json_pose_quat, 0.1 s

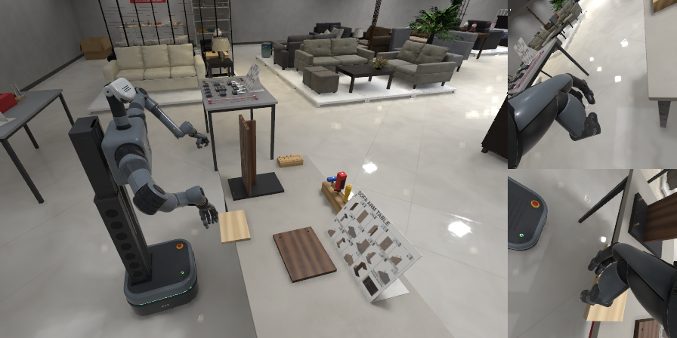R 362 -260 787, 5 -45 -89, 42 82 -39, 44, tips 17 17 123, 26 76 125, 6 78 124, -15 79 121. L 444 459 861, -1 0 -100, -83 -56 1, 7, tips 17 -30 107, 25 -63 109, 6 -44 75, -13 -40 67. Base. Camera 308 -1284 1799, 24 80 -56, 95 -30 -1
{"right": {"position": [0.362, -0.260, 0.787], "rotation": [0.076, 0.205, 0.951, -0.220], "gripper": 0.044, "thumb": [0.017, 0.017, 0.123], "index": [0.026, 0.076, 0.125], "middle": [0.006, 0.078, 0.124], "ring": [-0.015, 0.079, 0.121]}, "left": {"position": [0.444, 0.459, 0.861], "rotation": [0.004, 0.884, -0.468, -0.003], "gripper": 0.007, "thumb": [0.017, -0.030, 0.107], "index": [0.025, -0.063, 0.109], "middle": [0.006, -0.044, 0.075], "ring": [-0.013, -0.040, 0.067]}, "base": [0.000, 0.000, 0.000]}

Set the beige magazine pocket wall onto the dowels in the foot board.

{"right": {"position": [0.357, -0.260, 0.776], "rotation": [0.151, 0.123, 0.952, -0.236], "gripper": 0.046, "thumb": [0.017, 0.015, 0.123], "index": [0.026, 0.079, 0.124], "middle": [0.006, 0.078, 0.125], "ring": [-0.016, 0.079, 0.121]}, "left": {"gripper": 0.008, "index": [0.026, -0.064, 0.109]}}
